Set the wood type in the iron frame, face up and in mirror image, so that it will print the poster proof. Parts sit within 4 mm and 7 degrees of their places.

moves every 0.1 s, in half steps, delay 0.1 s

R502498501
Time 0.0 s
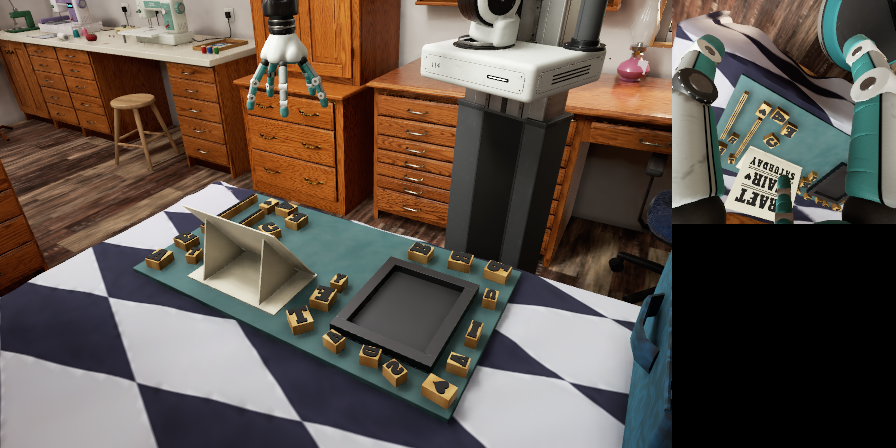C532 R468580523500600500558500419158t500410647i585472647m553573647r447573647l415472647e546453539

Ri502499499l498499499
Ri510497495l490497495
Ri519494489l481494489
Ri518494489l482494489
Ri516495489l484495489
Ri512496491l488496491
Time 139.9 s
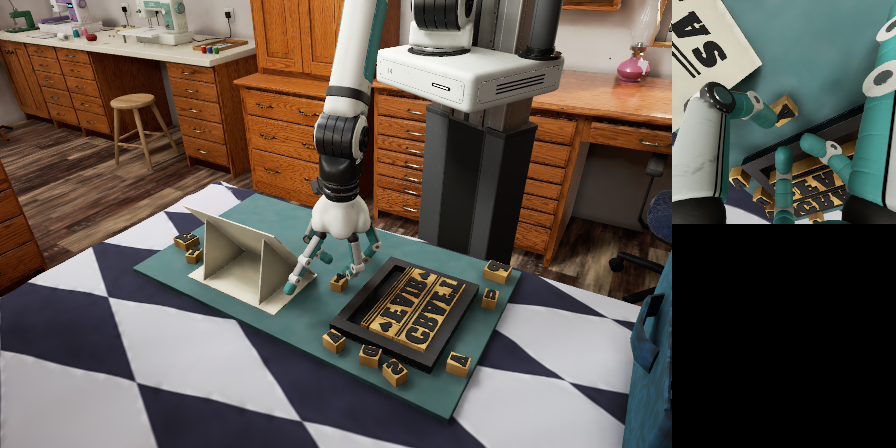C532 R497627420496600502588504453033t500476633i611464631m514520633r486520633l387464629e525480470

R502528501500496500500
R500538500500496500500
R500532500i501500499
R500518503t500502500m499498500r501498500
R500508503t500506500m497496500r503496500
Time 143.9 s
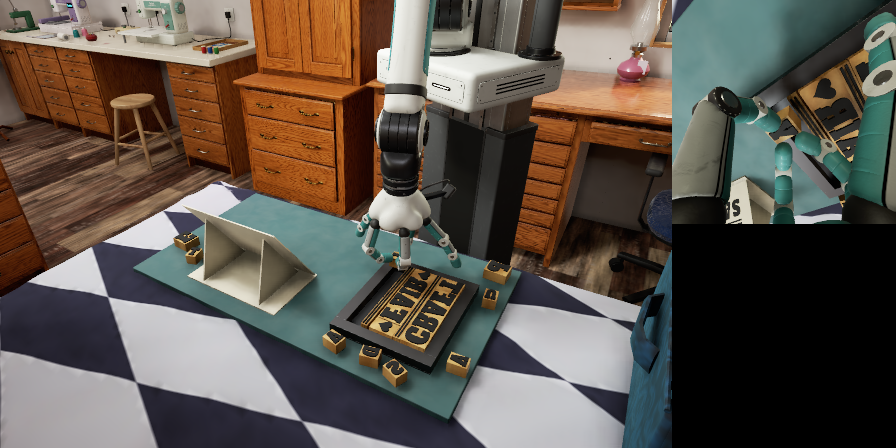C532 R524628425501600505447505415022t500481633i600468639m511515633r488515633l400468639e537475469

R500512503502500501500
R502508501
R503502500
R504500501
R504500501
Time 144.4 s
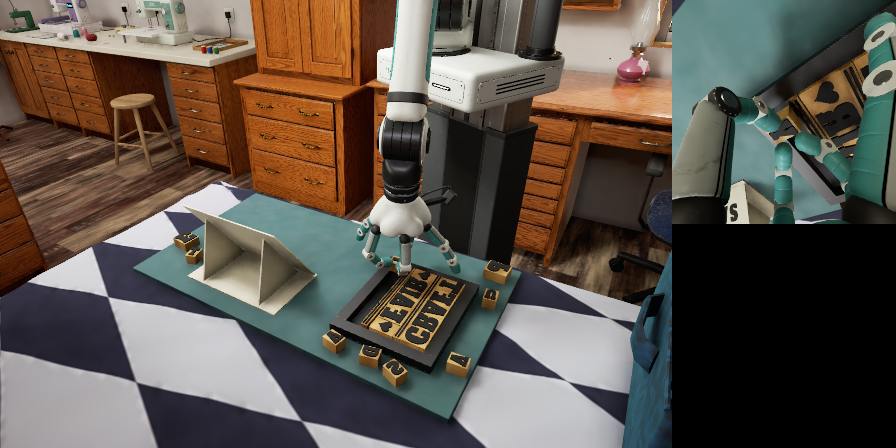C532 R524630425500600507447506416022t500481633i600468639m511515633r488515633l400468639e538477467

hold
R502502501
R500508503
R500512503
R499510504
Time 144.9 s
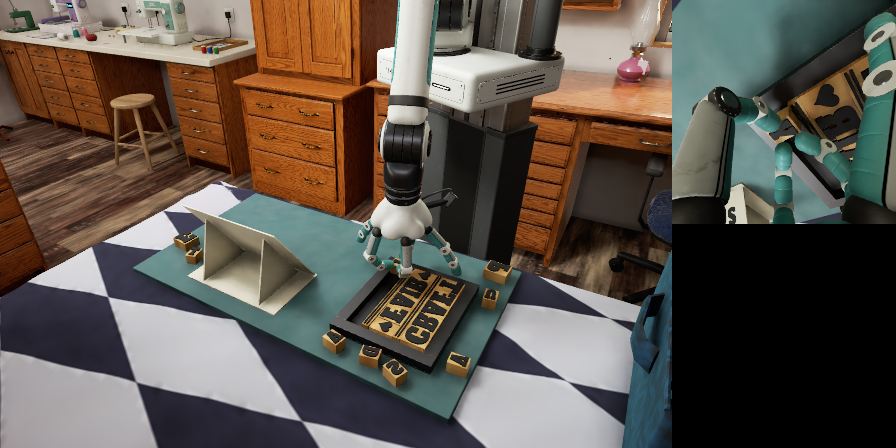C532 R525632425500600507447506416022t500481633i600468639m511515633r488515633l400468639e538478466

R501506506t500503497m500498499r500498499
R503502507t500501499m500499500r500499500
R504502505t500499500m500501500r500501500
R502500504m501501500r499501500
Rt500498500
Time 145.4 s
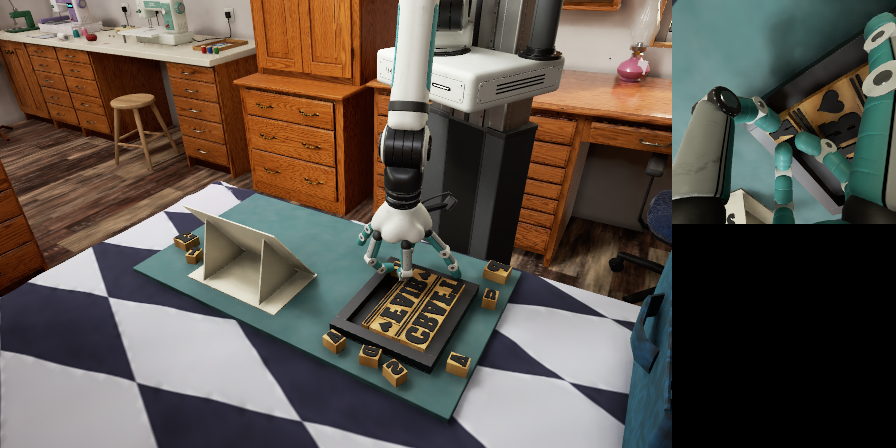C532 R525633425500600507447506416023t500481633i600468639m511515633r488516633l400468639e537480465

Rm502502500r499502500
Rt500497500m503503500r498503500
Rt500497500m503504500
Rr499501500
Rm502503501
Rt500499500m503503501r499501500
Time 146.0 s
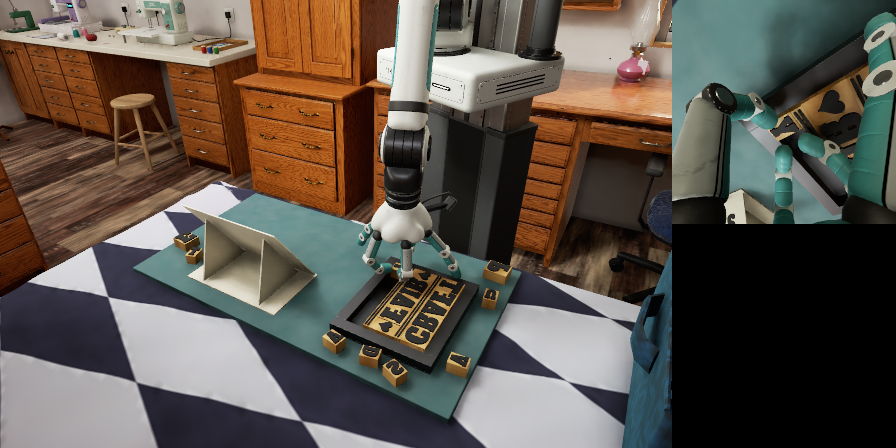C532 R525633426500600507447506416030t500477633i600468639m513519632r486518633l400468639e537480466

R502494501t500499500i506498496m503503501l494498496
R502490501i509497494l491497494
R500480500i509497493m503503502r500501500l491497493
R498472499i508498494m501500501l493498494
R486468485500502500500i505498495m499499500
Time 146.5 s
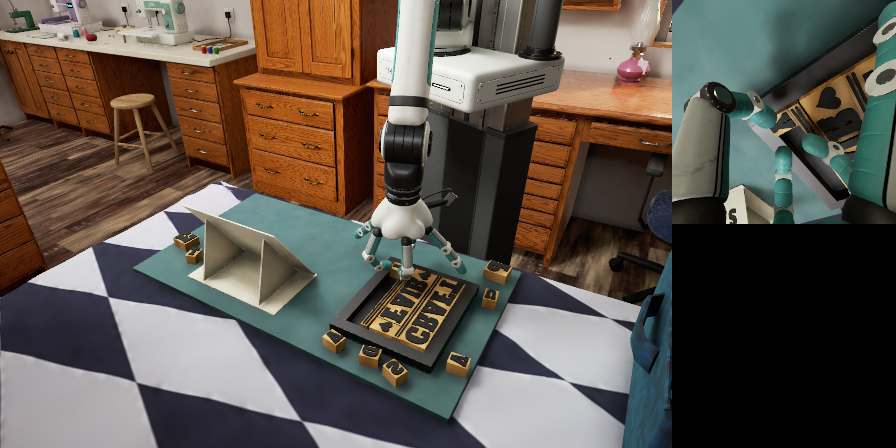C532 R525630425500600507447506416034t500476633i609465633m516522633r486520633l392465633e538477467

R473472466497504500500
R456478441497508500500
R444486423497510500500i502499498m499499500l494498494
R437490413496512502500i502500498
R434494414494512501500l496499496
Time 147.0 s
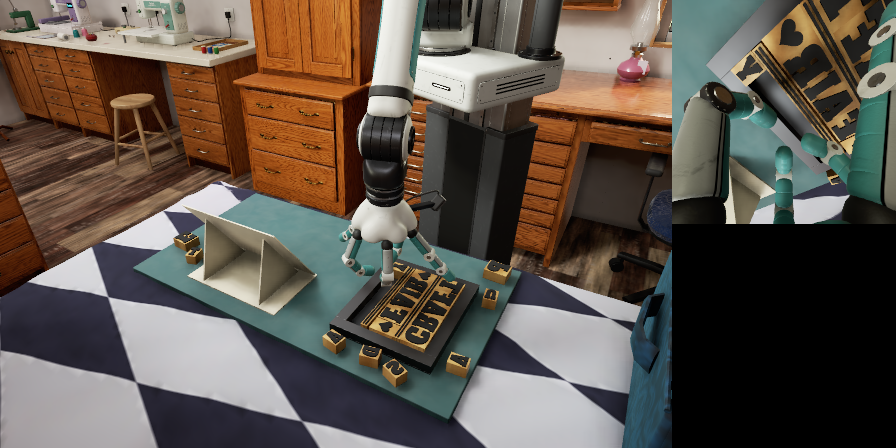C532 R514625411501600505442504419033t500476633i609464633m515520633r486520633l391465633e535480466

R434498414494512501500i504499496l496499496
R437504413494512501500i502499498
R442506419496510502500
R448506428496510502500
R463504452i505498495
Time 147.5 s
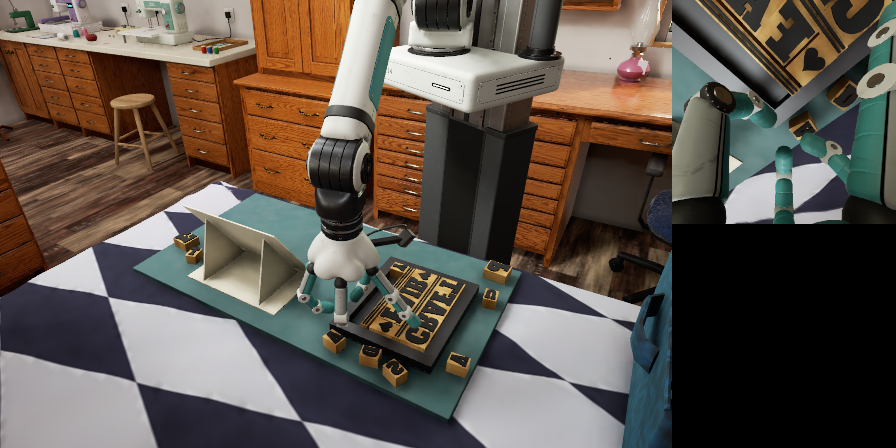C532 R498626388500600502433501425033t500476633i608465634m515520633r486520633l390465632e527495460

R479502475497504500500
R493498493497502500500
R498498499i503499498
hold
Ri504499497
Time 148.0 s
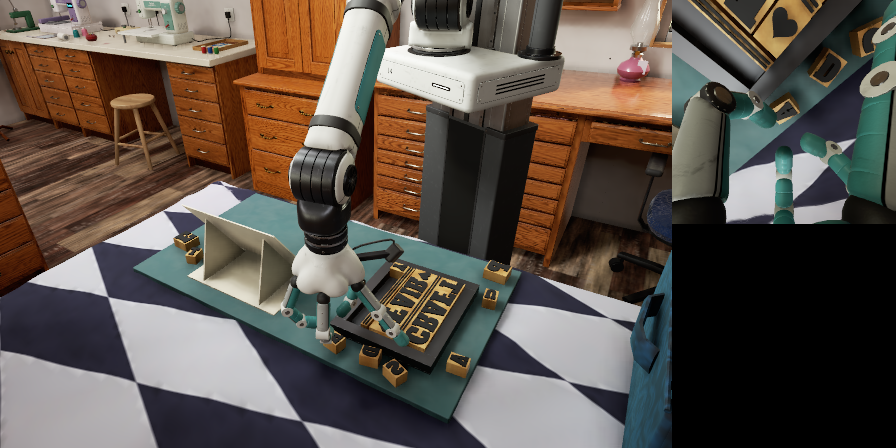C532 R493627382500600500431500427033t500476633i610464632m515520633r486520633l390465632e525503458

hold
R502502501
R502508501
R502524501
R502536501
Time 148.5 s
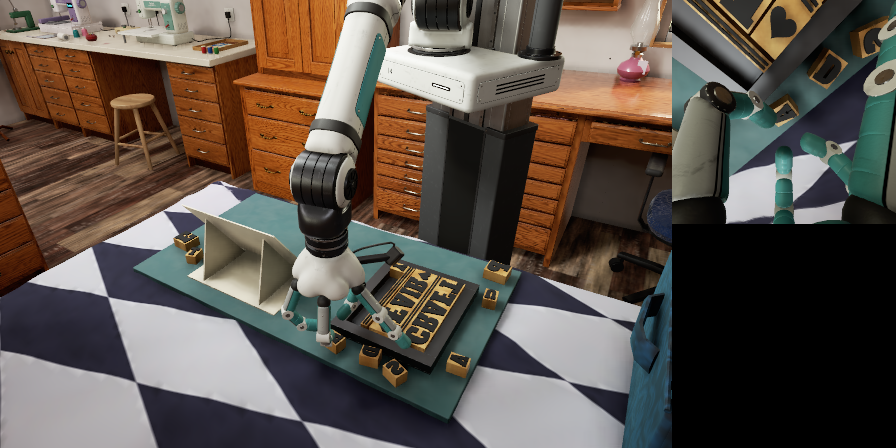C532 R493630382500600500431500427033t500476633i612463630m515520633r486520633l390465632e525505457

R503534502
R502522501t500502500m499499500r501499500l497499497
R500510503t500505500i501500499m497496500r503496500
Rt500508500m495493500r505493500
Rt500505500m497495500r503495500
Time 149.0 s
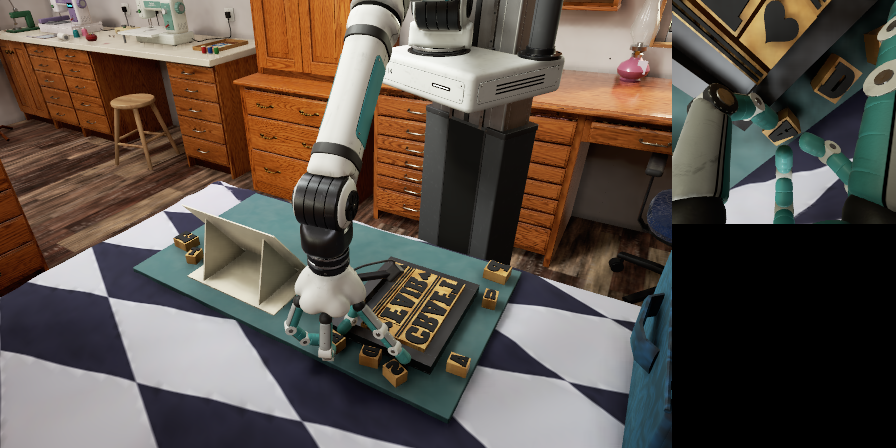C532 R494636382500600500431500427028t500479633i612464630m513518633r487518633l390465632e525509456

Rt500505499m496495499r503495499
Rt500502498i501500499m499498498r501498498
Rt500503497i499500501m498498497r501498497l500499500
Ri497501503m499498497l502500501
R500492503i496501503l502500502
R500484503t500502498m500497498l502501502
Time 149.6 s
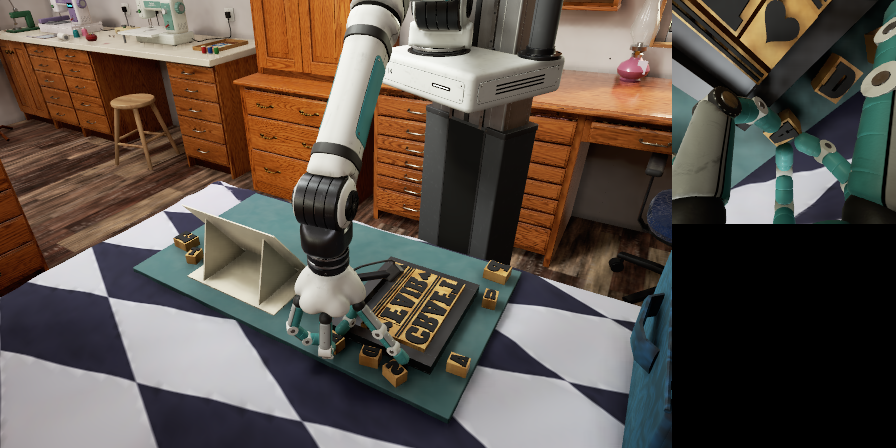C532 R494636382500600500431500427022t500481633i609465633m511516633r489516633l392465634e525509456

R500468503500498500500i498501502l505502504
R504454505500494500500i496501503l503501503
R508452513500476500500
R515462523500454500500i498501501l501500501
R520476531500432500500i498501501r500497499
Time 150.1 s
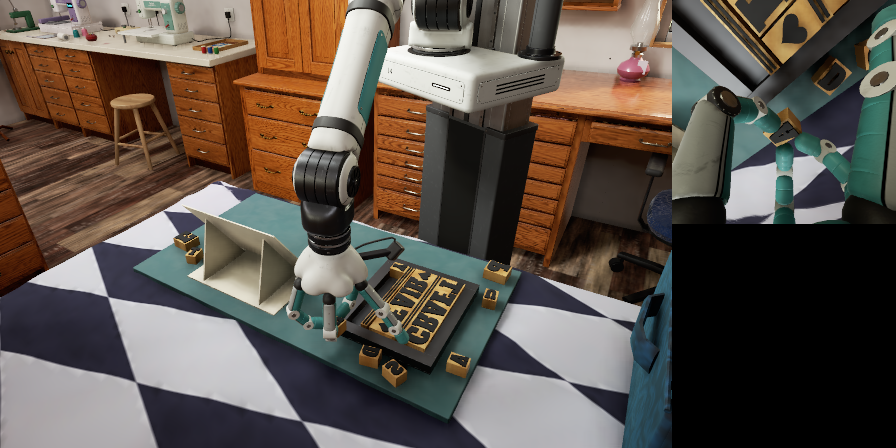C532 R495626384500600500445500416022t500481632i603466637m511516633r489516632l395466636e526500458

R526484536500416500500i498501502l500500499
R528490540500408500500i496501502l499500499
R528492540500406500500
R527496541500408500500i500500499
R529498543500408500500i501500500
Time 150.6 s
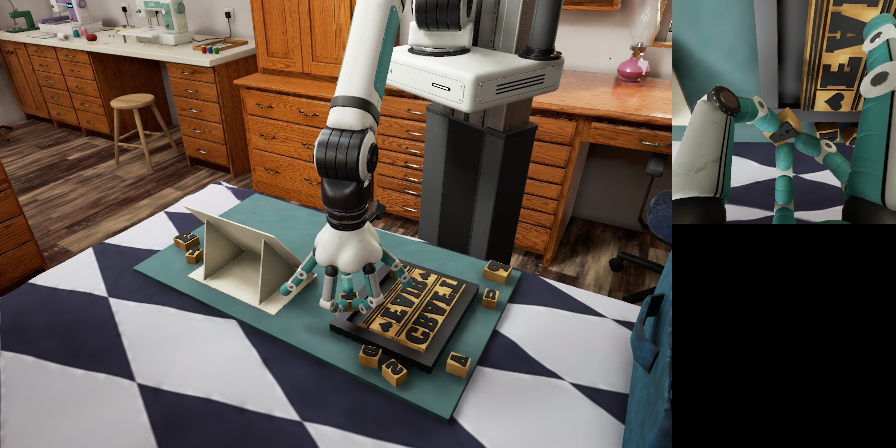C532 R502624394500600499524499403022t500481632i599468639m511516633r489516633l398467638e529489462

R529498543502408501500
R528498540502406501500
R528498540501406498500
R527500541501408498500i500500499m500497499
R527498541500408500500
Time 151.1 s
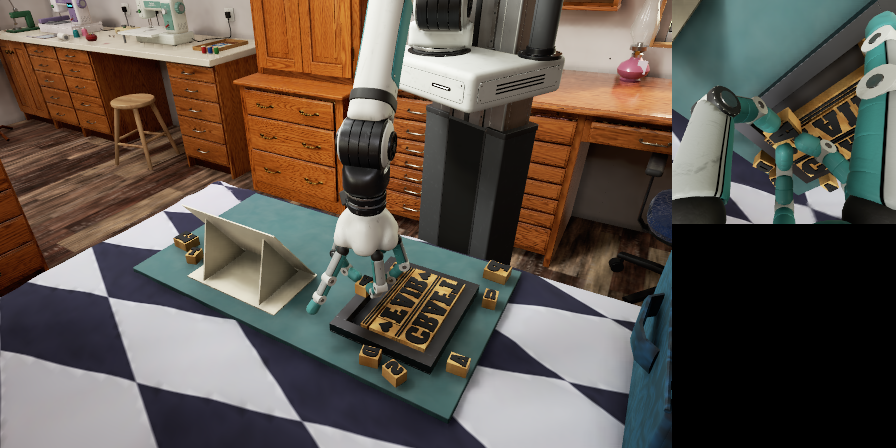C532 R509624404500600500589500454022t500481632i600468639m511516633r489516633l398467638e532483465

R529498543500406500500
R528498540500406500500i499500500m501497499
R527500541500408500500
R527502541500408500500
R529506543500408500500
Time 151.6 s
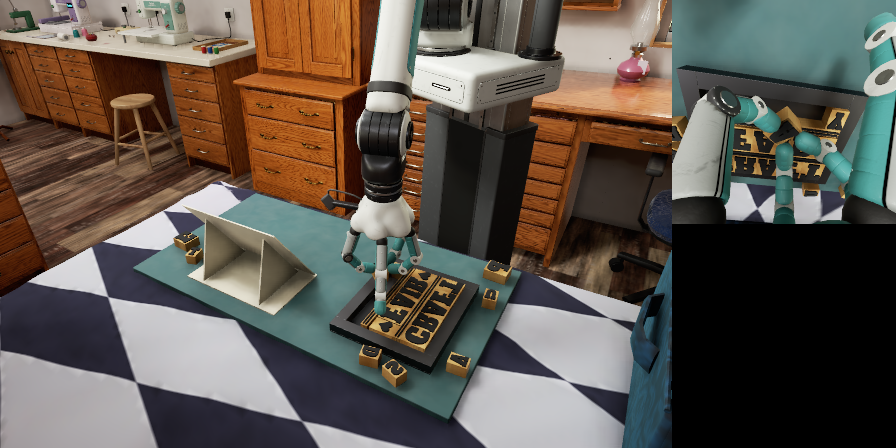C532 R517625415500600500593500537022t500481632i599468639m512515633r489516633l398467638e535477468

R527508539500412500500
R524510535500420500500
R517506524500444500500
R510502517500468500500
R504500508500486500500
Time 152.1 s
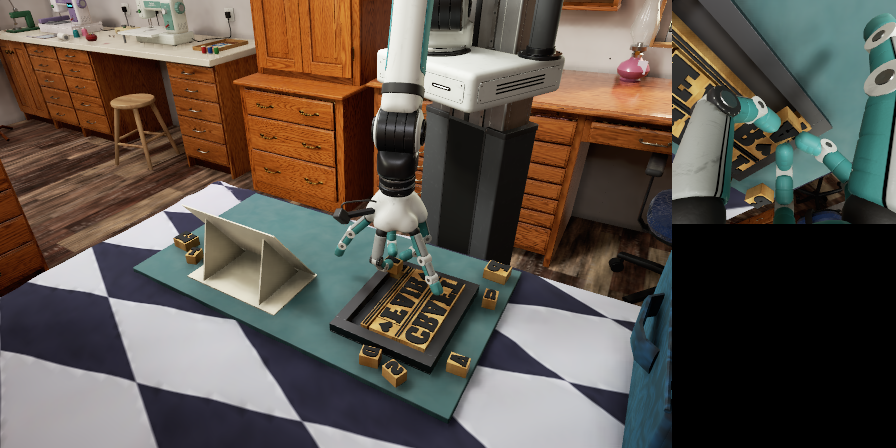C532 R522627422500600500556500583022t500481632i599468639m512515633r489516633l398467638e537475469

hold
hold
hold
R500498503496500495500
R499498502495502489500
hold
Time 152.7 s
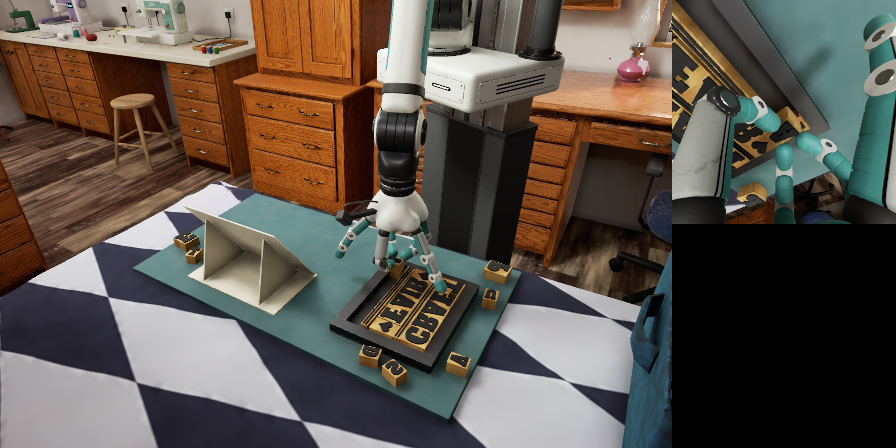C532 R522627422502600499554500584022t500481632i599468639m512515633r489516633l398467638e536475470

hold
hold
R502496501502500501500
R502498501504502501500
R502502501510502500500
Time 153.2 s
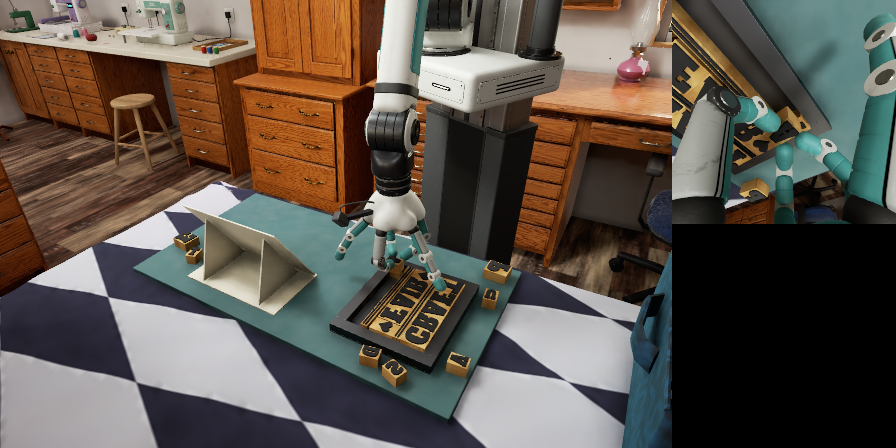C532 R522627422504600499555499584022t500481632i599468639m512515633r489516633l398467638e536475469

R500506500513502502500
R500510500510500503500
R502514501506500502500
R505510503
R505504503
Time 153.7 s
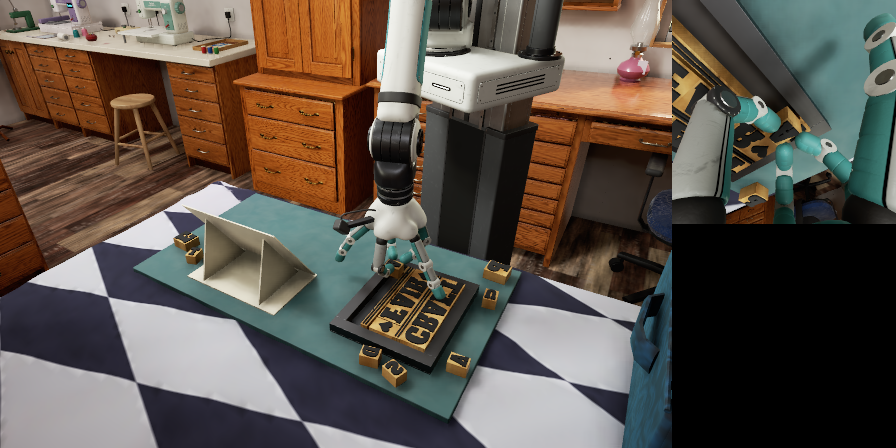C532 R522630422503600507556492583022t500481632i599468639m512515633r489516633l398467638e536479466

R505498503
R505498503
hold
R500500503
R500504503
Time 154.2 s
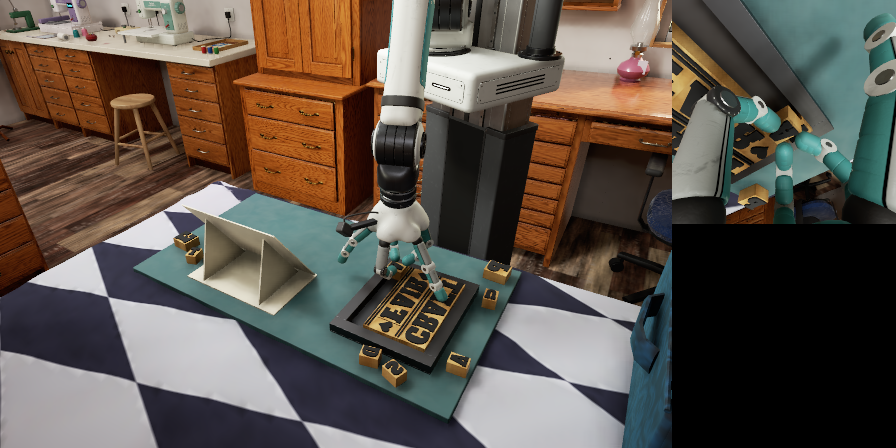C532 R523630422503600507556492583022t500481633i599468639m512515633r489515633l398467638e536479466

R500508503t500502499r499498499l497499498
R500506503t500501500m500499500r500499500l499500499
R499506504t500499500m500501500r500501500l501500500
R500504503m501501500r500501500l501500501
Rt500499500r499502500l497499498
